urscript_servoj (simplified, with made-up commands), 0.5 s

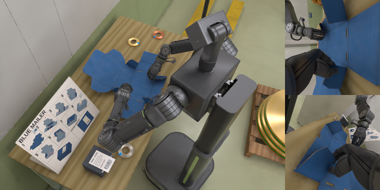R joints 33 47 -63 97 87 -53 -72, 408 -130 31, 10 6 -99, -17 98 4, 16, tips 5 26 103, 18 55 105, 4 55 106, -12 54 103, -25 57 93. L joints 34 48 -71 109 35 -31 -42, 465 98 56, 64 3 -76, 6 99 9, 0, tips 14 -33 104, 17 -44 106, 4 -41 103, -10 -38 100, -23 -40 92. Torso joints 809. Base. Camera -200 662 1328, 37 -41 -83, -74 -68 1
right: servoj([0.5810, 0.8240, -1.1027, 1.6997, 1.5245, -0.9208, -1.2557])
right: rq_move(204)
right: set_thumb([0.005, 0.026, 0.103])
right: set_index([0.018, 0.055, 0.105])
right: set_middle([0.004, 0.055, 0.106])
right: set_ring([-0.012, 0.054, 0.103])
right: set_little([-0.025, 0.057, 0.093])
left: servoj([0.5857, 0.8309, -1.2376, 1.8995, 0.6035, -0.5424, -0.7248])
left: rq_move(255)
left: set_thumb([0.014, -0.033, 0.104])
left: set_index([0.017, -0.044, 0.106])
left: set_middle([0.004, -0.041, 0.103])
left: set_ring([-0.010, -0.038, 0.100])
left: set_little([-0.023, -0.040, 0.092])
set_torso([0.809])
set_base([0.000, 0.000, 0.0000])

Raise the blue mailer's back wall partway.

right: servoj([0.5337, 0.9775, -1.0075, 1.8249, 1.6386, -0.8623, -1.3542])
right: rq_move(139)
right: set_thumb([0.013, 0.015, 0.104])
right: set_index([0.017, 0.065, 0.105])
right: set_middle([0.004, 0.064, 0.105])
right: set_ring([-0.011, 0.064, 0.102])
right: set_little([-0.023, 0.066, 0.092])
left: servoj([0.4230, 0.7516, -1.0855, 1.9243, 0.3398, -0.6722, -0.4907])
left: set_thumb([0.018, -0.064, 0.087])
left: set_index([0.016, -0.025, 0.096])
left: set_middle([0.004, -0.037, 0.101])
left: set_ring([-0.010, -0.037, 0.100])
set_base([0.000, 0.000, -0.0001])
